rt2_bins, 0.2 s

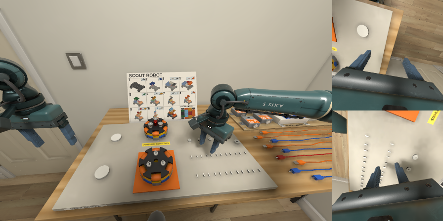R 398 -187 81, 0 0 -100, 86 51 0, 40. L 385 323 158, 0 0 -100, -1 100 0, 90. Base. Head -4 32. Camera 119 -6 426, 84 -6 -53, -7 -100 0

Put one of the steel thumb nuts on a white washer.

0 138 94 125 128 128 128 163 128 128 128 128 128 128 46 128 128 128 128 128
